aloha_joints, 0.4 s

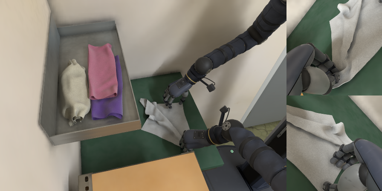R joints -20 26 -9 111 10 -48 17, 398 -264 22, 5 0 -100, 100 8 5, 38, tips 15 20 124, 21 74 125, 4 74 125, -13 74 122, -27 76 110. L joints 54 15 -111 92 6 -54 86, 423 -54 15, 4 -3 -100, -86 50 -5, 0, tips 15 -48 121, 17 -60 126, 5 -47 121, -13 -51 122, -28 -53 110. Torso joints 917. Camera 713 287 818, -18 -62 -76, -96 28 -1
[0.948, 0.269, -1.934, 1.609, 0.103, -0.937, 1.493, 0.00, 0.015, -0.048, 0.121, 0.017, -0.060, 0.126, 0.005, -0.047, 0.121, -0.013, -0.051, 0.122, -0.028, -0.053, 0.110, -0.341, 0.462, -0.156, 1.938, 0.182, -0.835, 0.293, 0.40, 0.015, 0.020, 0.124, 0.021, 0.074, 0.125, 0.004, 0.074, 0.125, -0.013, 0.074, 0.122, -0.027, 0.076, 0.110, 0.917]

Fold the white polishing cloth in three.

[0.948, 0.270, -1.936, 1.601, 0.107, -0.933, 1.490, 0.00, 0.020, -0.072, 0.107, 0.020, -0.038, 0.117, 0.005, -0.047, 0.121, -0.013, -0.050, 0.122, -0.028, -0.053, 0.110, -0.330, 0.464, -0.159, 1.935, 0.190, -0.843, 0.292, 0.52, 0.015, 0.013, 0.124, 0.021, 0.081, 0.125, 0.004, 0.081, 0.125, -0.013, 0.082, 0.122, -0.027, 0.084, 0.110, 0.917]
